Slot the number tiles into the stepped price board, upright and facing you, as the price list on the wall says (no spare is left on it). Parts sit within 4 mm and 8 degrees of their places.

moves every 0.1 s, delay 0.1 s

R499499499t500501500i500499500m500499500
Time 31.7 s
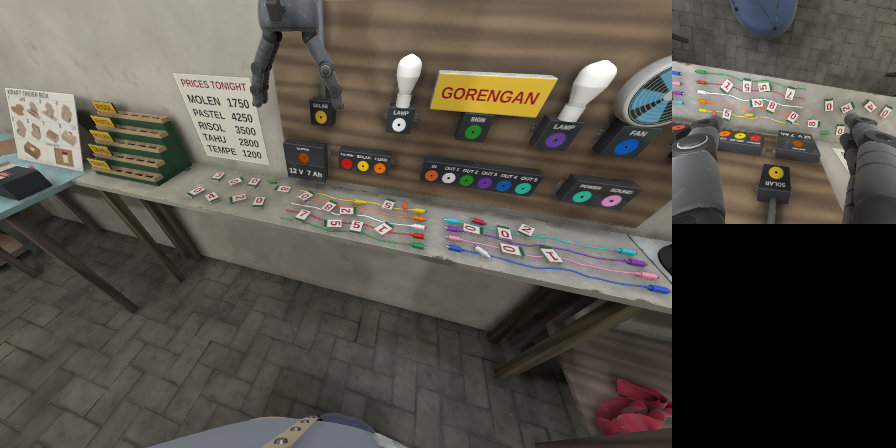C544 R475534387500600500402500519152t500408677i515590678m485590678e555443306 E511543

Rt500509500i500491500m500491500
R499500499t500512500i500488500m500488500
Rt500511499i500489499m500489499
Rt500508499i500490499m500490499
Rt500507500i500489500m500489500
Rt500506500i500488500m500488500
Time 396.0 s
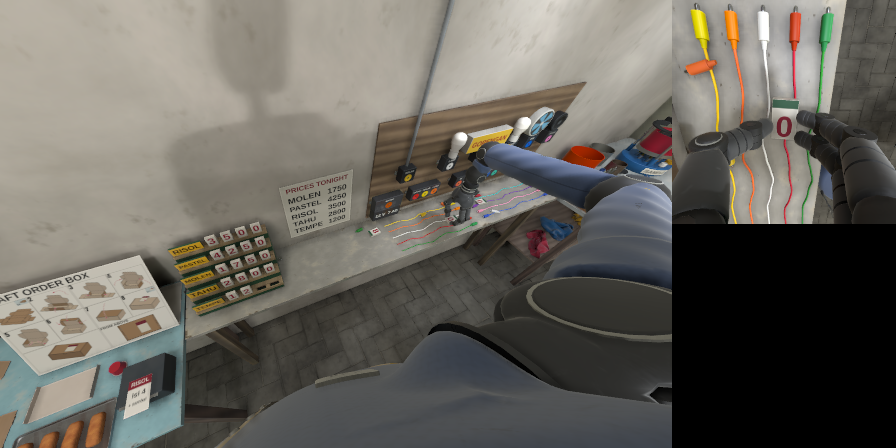C550 R641708439500600500535500406028t500474676i515525677m485525677e657586339 E479549

B498532500
B499523500
B500513500
hold
hold
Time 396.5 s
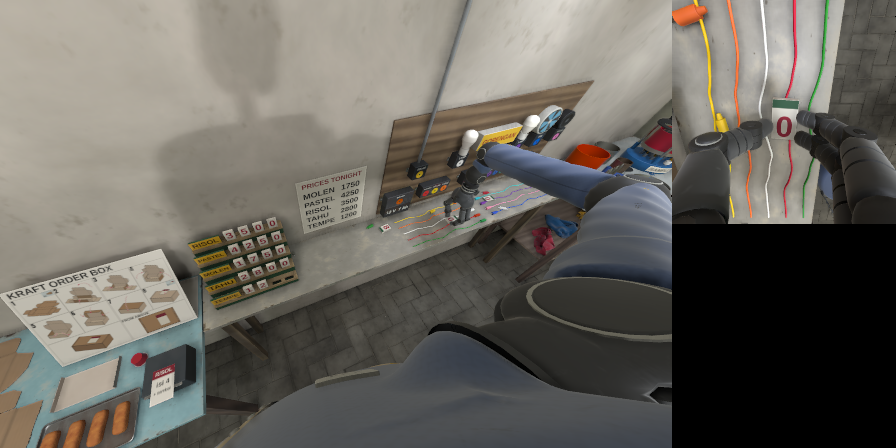C550 R642708440500600500535500406028t500474676i515525677m485525677e655587339 E479549

hold
hold
hold
R498494498
R499493498
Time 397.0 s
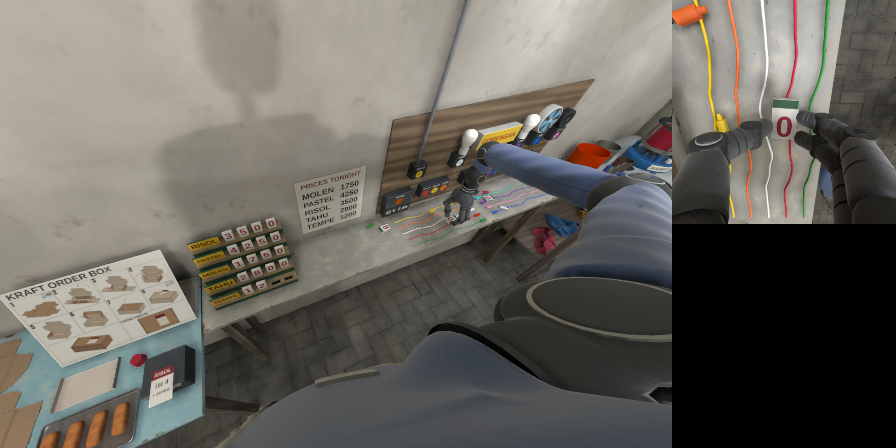C550 R640708439500600500535500406028t500474676i515525677m485525677e654586338 E479549

R497490498500500501500
R493487496501501502500
R482486490502502504500
R470487484503504507500
R457491478504505511500
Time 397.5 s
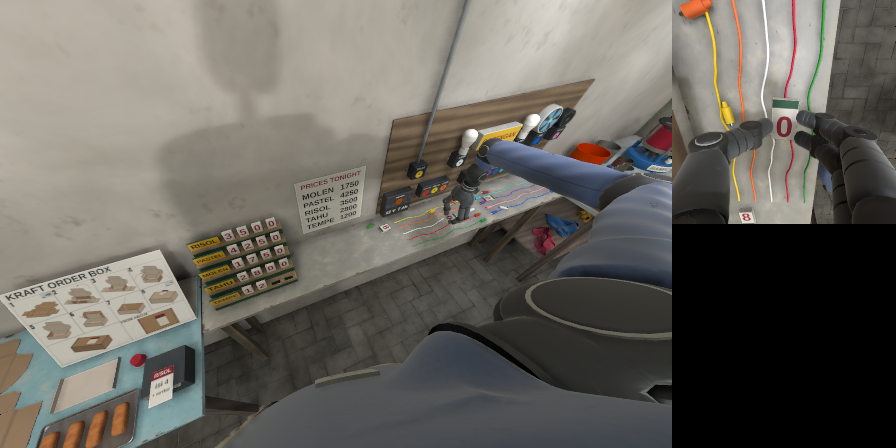C550 R635703436496600502532503405028t500474676i515525677m485525677e657583335 E479549

R449495474505506514500
R444498472506506515500
R443498472506507516500
R443498472505507516500
R443498472505507516500
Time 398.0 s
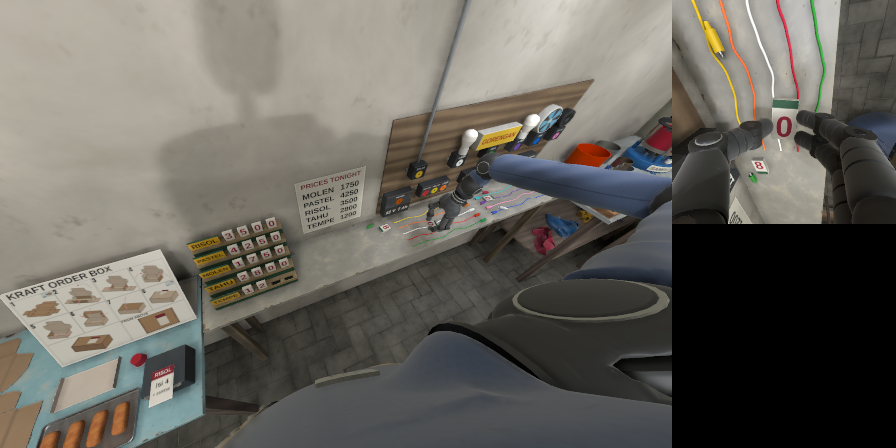C550 R607702424474596513519518403028t500474676i515525677m485525677e668576322 E479549

R443499471505507517500
R443499470505507517500
R443498470505507517500
R443498470504507517500
R443499470504508517500
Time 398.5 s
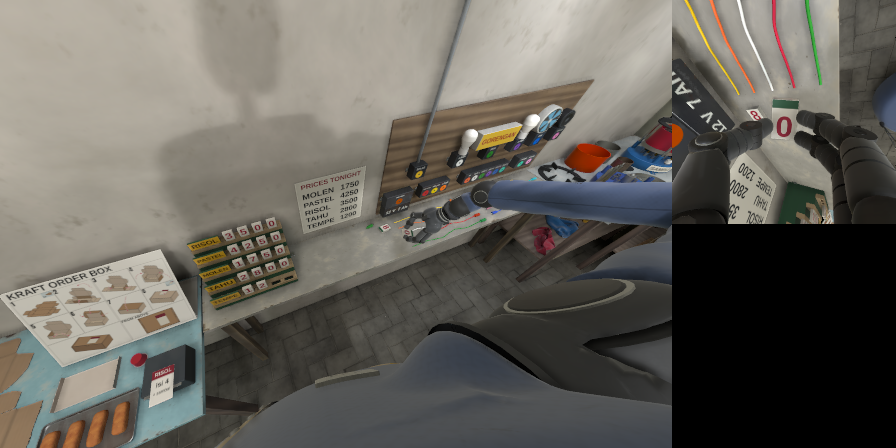C550 R576701410451583525500529404028t500474676i515525677m485525677e673569315 E479549

R443500470505509517500
R444500469505509516500
R444500469505509516500
R443500468505510516500e494529501
R443500468504510516500e492537500
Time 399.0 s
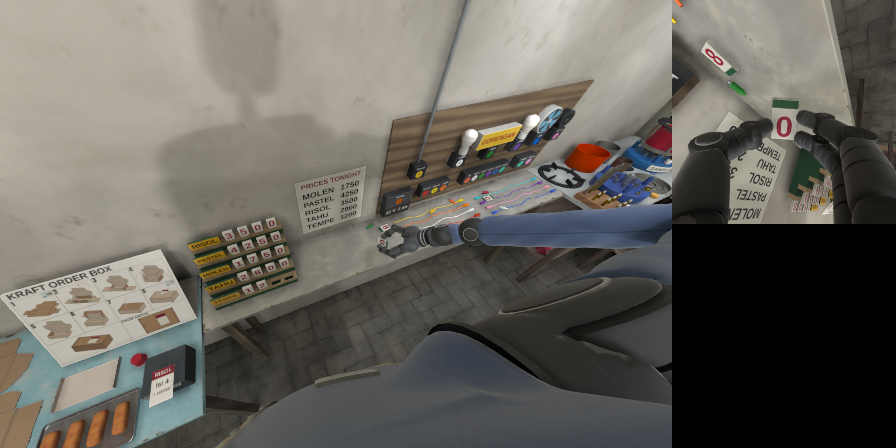C550 R546701394435565540476532408028t500474676i515525677m485525677e673575313 E479549

R443500469504510516500e490547497
R443501468504510516500e487556493
R443499468505511515500e482562492
R443499469505511515500
R444499470504510514500
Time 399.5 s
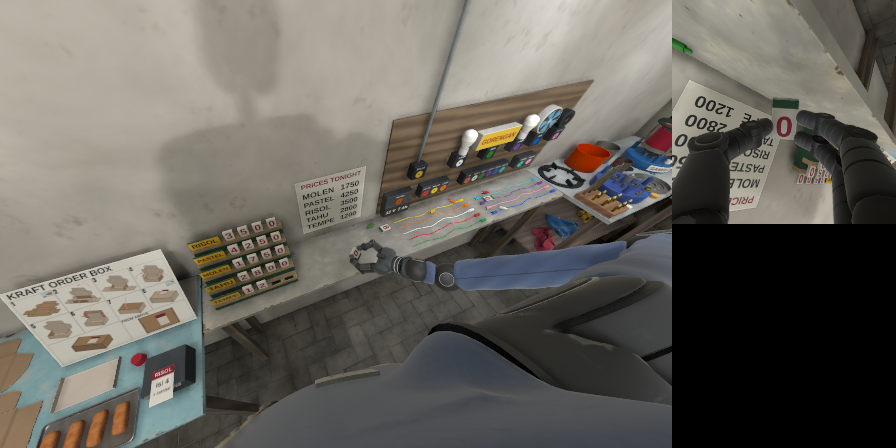C550 R516700379429543556451528417028t500474676i515525677m485525677e667600311 E479549

R446499472504510513500e468570484
R449498473504510512500e464568483
R452499474503510511500
R454499474503510511500
R455499475503510511500
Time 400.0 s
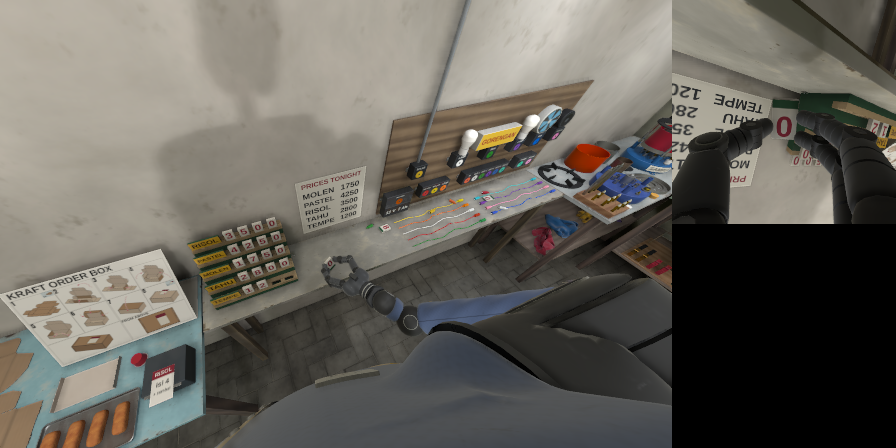C550 R489700365433524571432519429028t500474676i515525677m485525677e650637302 E479549

R455498475503510510500
R455498476503510510500e447555467
R456499477503510509500
R456499478503510509500
R456499480503510509500
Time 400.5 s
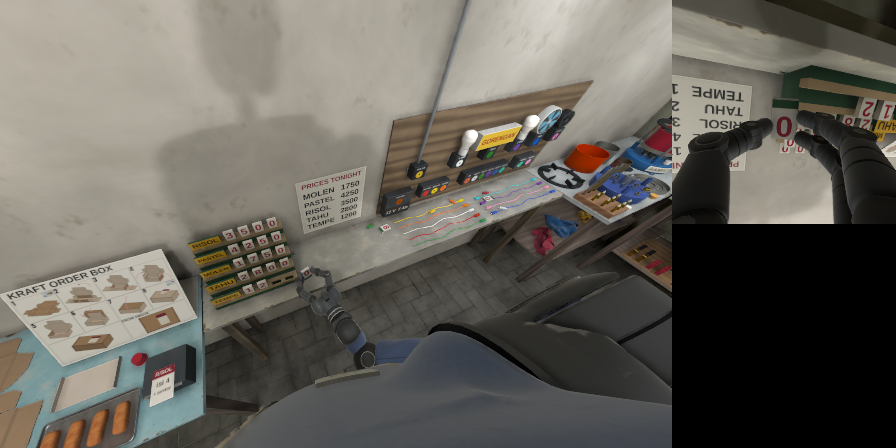C550 R467699354444509582418508443028t500474676i515525677m485525677e623668284 E479549

R455500481503510508500e435537466
R456501484503510508500e434532470
R457503489502509507500e436526474
R463505496501507506500
R474504502501504504500
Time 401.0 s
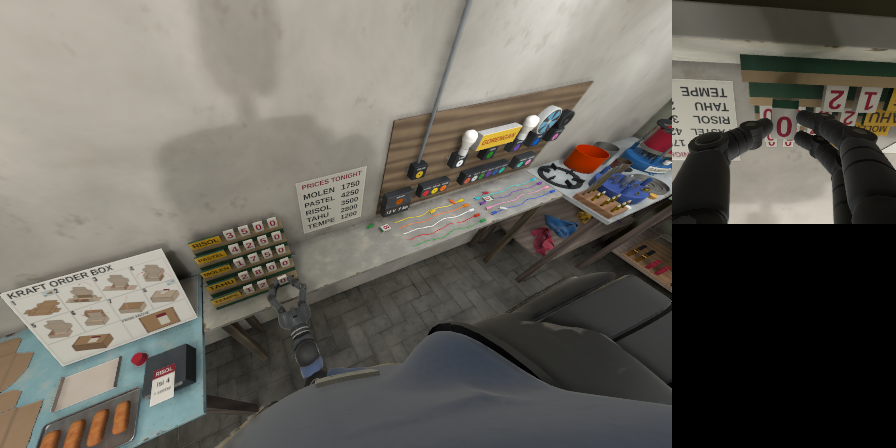C550 R444700347458497591409498458028t500474676i515525677m485525677e589687267 E479549

R486503505501502502500
R494502505
R497501503
hold
hold
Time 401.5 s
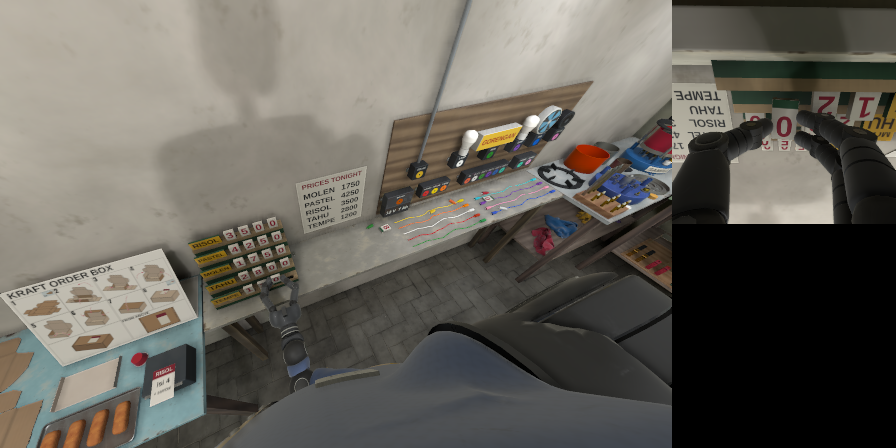C550 R439702349461495592408495461028t500474676i515525677m485525677e578691264 E479549

R500499499
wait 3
R499499499
R499500500
R498500502500501499500
R498501502
R498501502
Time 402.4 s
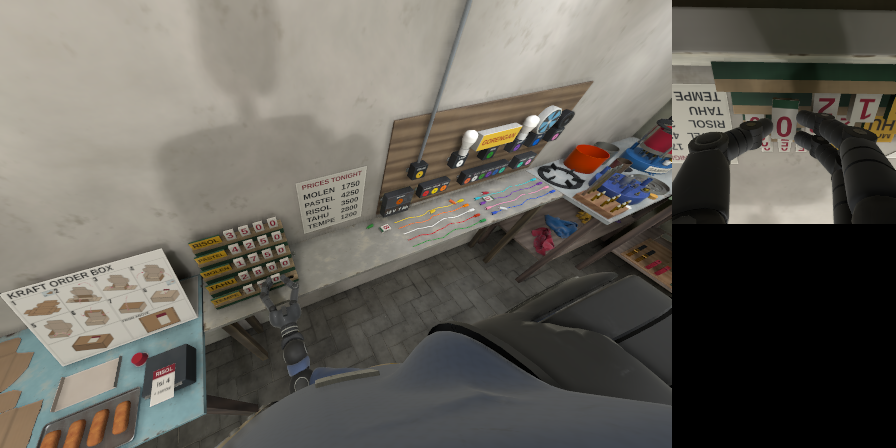C550 R439703350462496592408496461028t500474676i515525677m485525677e577691265 E479549

R499502501
R499502501
R499503500
R499502499
R500502499
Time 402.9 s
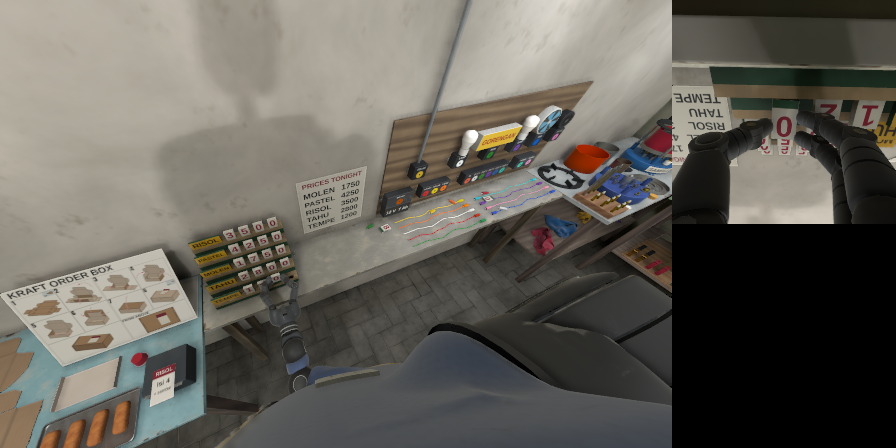C550 R438704351462496592408496462028t500474676i515525677m485525677e576691265 E479549

R500502499
hold
R499502499
R500504499
R500504499
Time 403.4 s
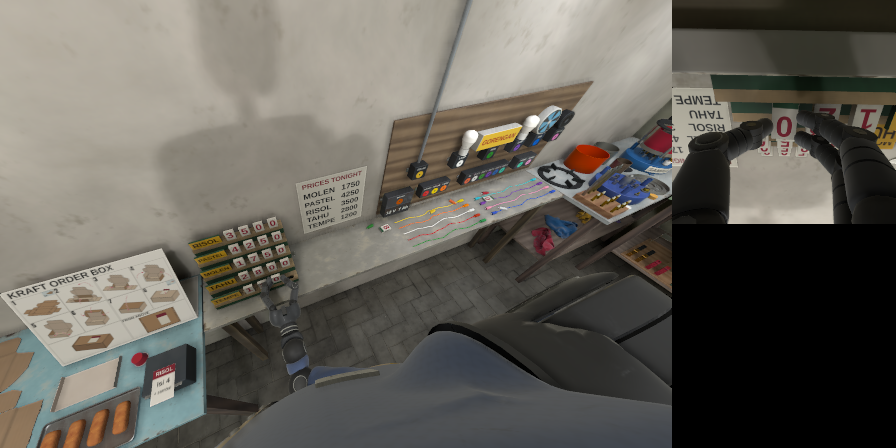C550 R438706351462496592408496462028t500474676i515525677m485525677e576691265 E479549

R500504499
R500503499t500508497i500494498m500494498
R500502499t500501500i500499500m500499500
Rt500499500i500501500m500501500
Rt500498500i500501500m500501500
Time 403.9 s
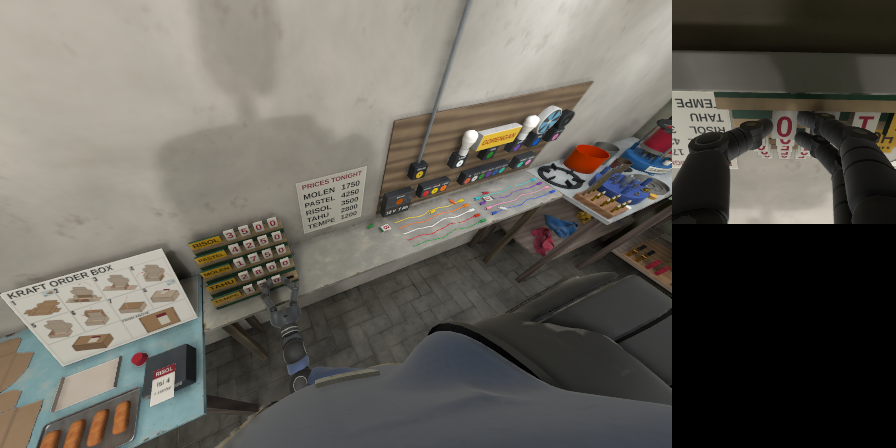C550 R438708351462496592408496462029t500474676i515526677m485526677e576691264 E479549

hold
hold
hold
R500499496
R502498493
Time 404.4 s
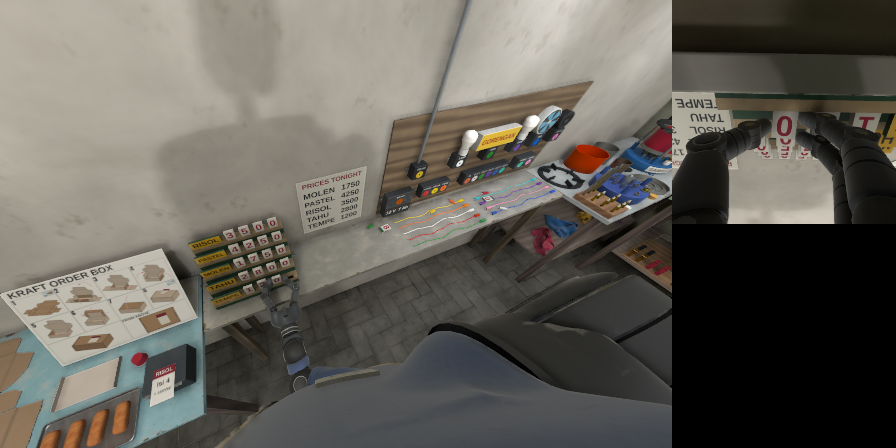C550 R438708351462496592408496462032t500472676i515527678m485527678e576691264 E479549

R507498490
R513498489500499500500t500497500i500503500m500503500e518496501
R524498492499496500500t500496500m500504500
R535498499497494499500t500496500i500503500
R543499507496492499500i500502500m500503500e563480499
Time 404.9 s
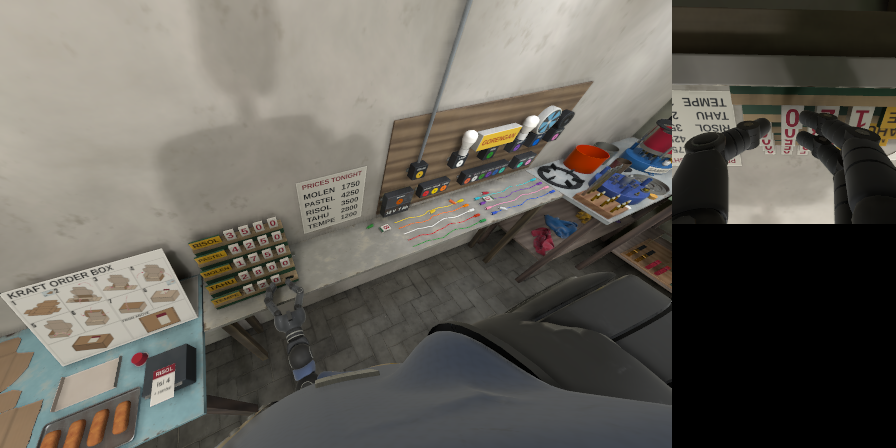C550 R445708347460497591409496460037t500470676i515529678m485529678e584689264 E479549

R546500514496491499500t500498501e568474498
R547501517496490498500e569468514
R545500522495489498500
R543500525494489498500
R543499527494490498500
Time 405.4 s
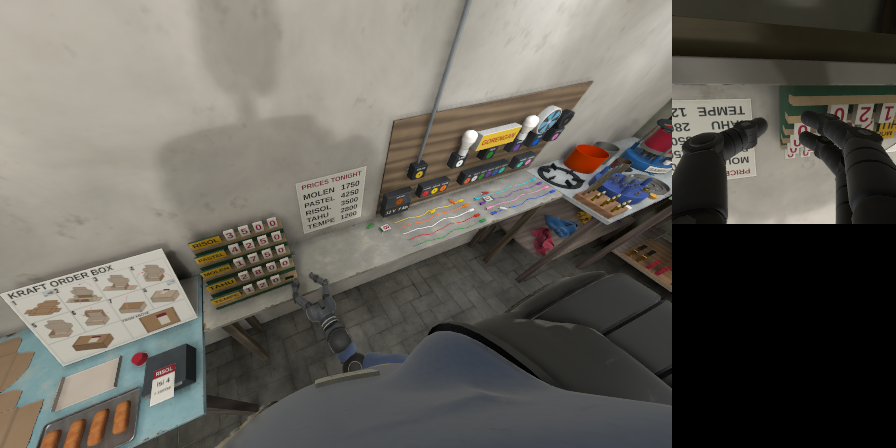C550 R468708355445506584416494446042t500467677i515531678m485532678e617675271 E479549

R543499527494490497500
R543498528494490497500e553444542
R544498529494490497500
R545498532493489496500
R548498534492489495500
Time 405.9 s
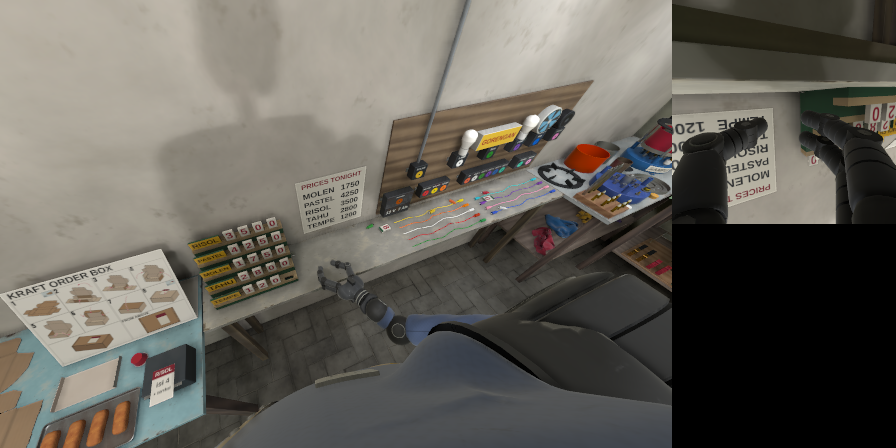C550 R490708370432518571427491432042t500467677i515531678m485532678e645648291 E479549

R550496536491490495500
R550495536491490495500
R549495537491490494500
R548493538490491494500
R549493537490491494500
